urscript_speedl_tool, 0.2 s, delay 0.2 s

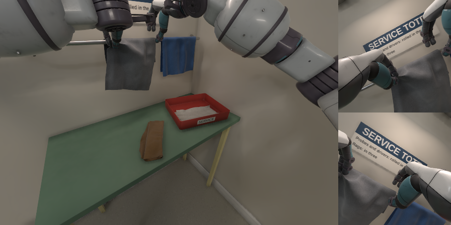R -66 6 668, -41 77 50, -44 -64 63, 47, tips 21 24 153, 30 91 155, 6 92 154. L -214 37 557, -27 73 62, 42 67 -61, 0, tips 22 -49 152, 30 -69 154, 6 -69 154. Base. Head -17 33. Camera 437, 0 54 84, 100 0 0

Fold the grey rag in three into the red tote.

speedl(in_tool([0.000, 0.007, 0.007, 0.00, 0.00, 0.00]), a=5) # right
rq_move(155) # right
set_thumb([0.000, 0.000, 0.000]) # right
set_index([0.000, 0.000, 0.000]) # right
set_middle([0.000, 0.000, 0.000]) # right
speedl(in_tool([0.000, 0.000, 0.000, 0.00, 0.00, 0.00]), a=5) # left
rq_move(254) # left
set_thumb([0.000, 0.000, 0.000]) # left
set_index([0.000, 0.000, 0.000]) # left
set_middle([0.000, 0.000, 0.000]) # left
set_base([0.000, 0.000, 0.00])
set_head([0.00, 0.00])
